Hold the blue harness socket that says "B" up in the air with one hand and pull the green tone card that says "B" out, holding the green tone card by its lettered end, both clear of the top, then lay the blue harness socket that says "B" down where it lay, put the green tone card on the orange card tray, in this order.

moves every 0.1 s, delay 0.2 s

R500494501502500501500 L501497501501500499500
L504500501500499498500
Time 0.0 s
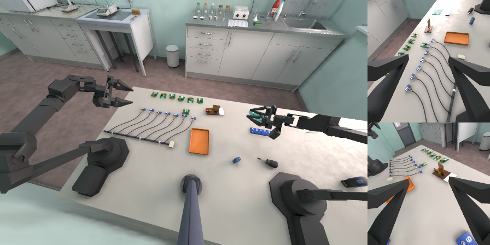C555 R581626349422540548557515581066 L438601360580554524513524404066

L508505501498497496500
L516512502496495492500
L524518504493492489496
L532523506491490487500
L537528508488488487496
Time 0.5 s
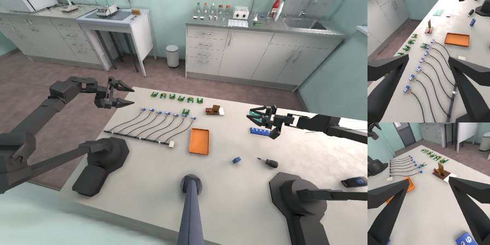C555 R581626349422540548557515581066 L440603360581553525515522404066

L540532508485487489500
L541535509484486492500
L543535509483485496500
L544532510484484499496
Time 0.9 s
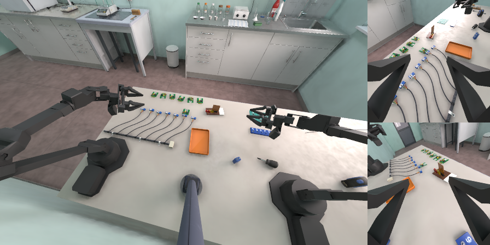C555 R581626349422540548557515581066 L449609362584545529527511404061

L545531510486483501500
L545530511488482503500
L545528511490481505500
L544528510491481508497
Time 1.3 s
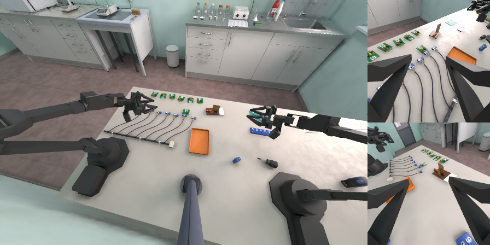C555 R581626349422540548557515581066 L463622365580548535544492411057

L541529508492481510500
L539529506493481511500
L537528505494480510500
L535524505496480510500
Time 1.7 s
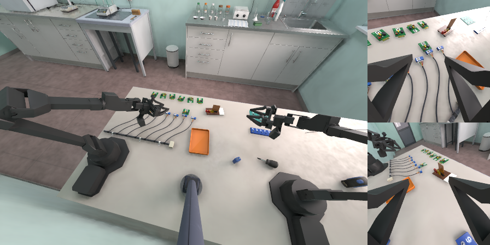C555 R581626349422540548557515581066 L476631368568558545562487423054

L534522505497480510500
L532520506498479509496
L531519506499479508500
L530518506499479507500
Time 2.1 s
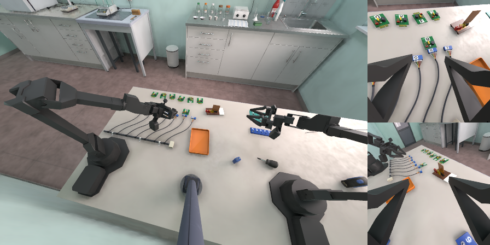C555 R581626349422540548557515581066 L486641370549568554579491439054

L527516504499481507500
L523514503499483506500
L518511501500486504500
L514507501500489502500
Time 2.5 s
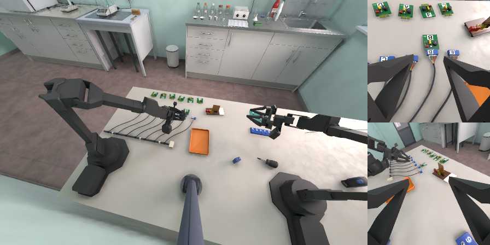C555 R581626349422540548557515581066 L494648372530573561591499458050

L511503501500493501500
hold
L506497501
hold
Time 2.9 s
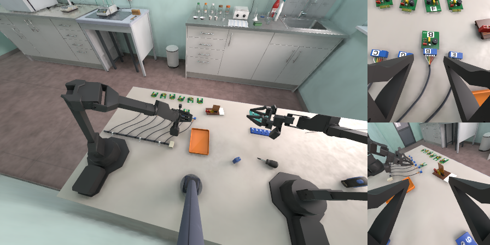C555 R581626349422540548557515581066 L497652372518575564595503470050

hold
L505497503
L505501507501500499500
L507508511
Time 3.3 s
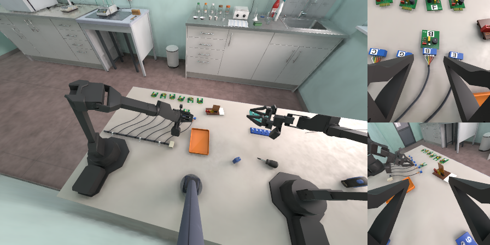C555 R581626349422540548557515581066 L498653372516575564596503471050

L508516515501500500500
L509519516
L509518516
L508514515
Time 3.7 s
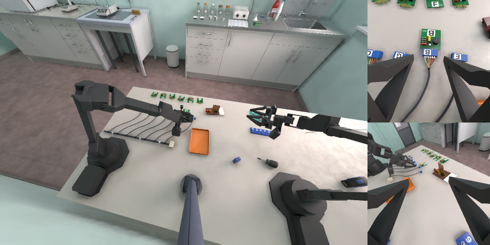C555 R581626349422540548557515581066 L498656374515576564596504471050

L508509514
L507504511
hold
hold
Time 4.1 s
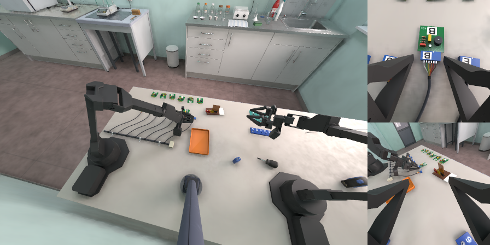C555 R581626349422540548557515581066 L500663378515576564596505471049

L503500506501499499460
L503500506500499499460
L503500505500500499460
L502500504500500499464
